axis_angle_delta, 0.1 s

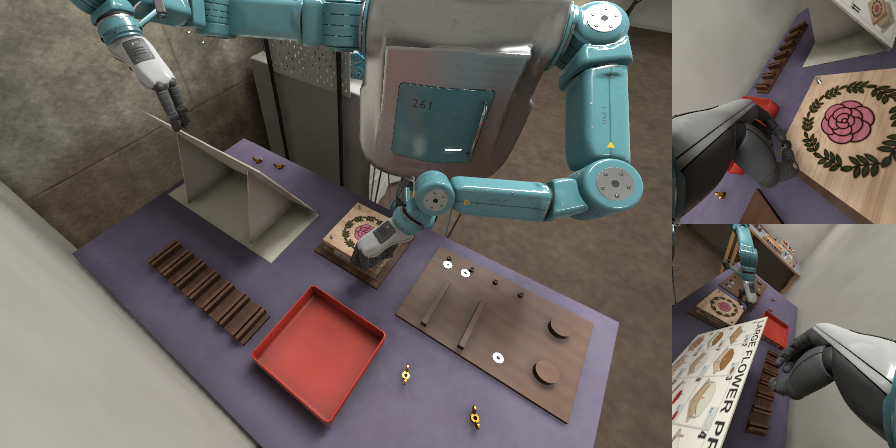R 380 -491 324, 0 0 -100, 61 79 0, 19, tips 15 30 124, 21 64 126, 4 64 125. L 432 -90 37, 0 0 -100, -60 80 0, 6, tips 18 -31 107, 18 -60 108, 6 -44 65. Base. Camera 830 -54 656, -61 -18 -77, -25 97 -3

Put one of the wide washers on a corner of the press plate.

right gripper: 1.9; thumb: 0.0 0.0 0.0; index: 0.0 0.0 0.0; middle: 0.0 0.0 0.0
left position: 0.0 0.0 0.0; gripper: 0.0; thumb: 0.0 -0.3 -0.2; index: 0.0 0.3 -0.1; middle: 0.0 0.0 0.0
